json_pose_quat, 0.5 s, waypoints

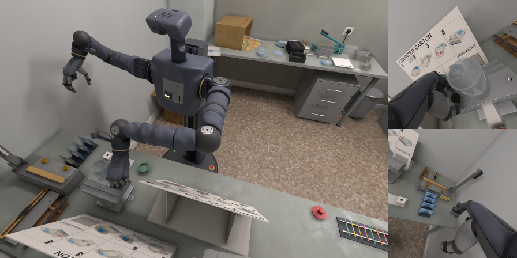R 329 -419 313, 0 0 -100, 98 -17 0, 68, tips 15 5 124, 24 88 125, 6 88 125, -10 40 66, -22 39 60. L 584 42 156, 0 0 -100, -93 -36 0, 18, tips 16 -23 124, 15 -70 125, 6 -43 72, -10 -40 64, -21 -39 59. Base. Camera 752 461 811, -62 -33 -72, -48 88 0
{"right": {"position": [0.329, -0.419, 0.313], "rotation": [0.000, -0.766, -0.643, -0.002], "gripper": 0.068, "thumb": [0.015, 0.005, 0.124], "index": [0.024, 0.088, 0.125], "middle": [0.006, 0.088, 0.125], "ring": [-0.010, 0.040, 0.066], "little": [-0.022, 0.039, 0.060]}, "left": {"position": [0.584, 0.042, 0.156], "rotation": [0.001, 0.825, -0.565, 0.000], "gripper": 0.018, "thumb": [0.016, -0.023, 0.124], "index": [0.015, -0.070, 0.125], "middle": [0.006, -0.043, 0.072], "ring": [-0.010, -0.040, 0.064], "little": [-0.021, -0.039, 0.059]}, "base": [0.000, 0.000, 0.000]}

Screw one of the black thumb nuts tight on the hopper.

{"right": {"gripper": 0.069, "index": [0.024, 0.089, 0.125], "ring": [-0.010, 0.040, 0.065], "little": [-0.021, 0.039, 0.060]}, "left": {"position": [0.584, 0.041, 0.153], "rotation": [0.000, 0.825, -0.566, -0.001], "gripper": 0.008, "thumb": [0.015, -0.030, 0.124], "index": [0.015, -0.062, 0.126], "middle": [0.006, -0.043, 0.074], "ring": [-0.010, -0.040, 0.066], "little": [-0.021, -0.039, 0.060]}}
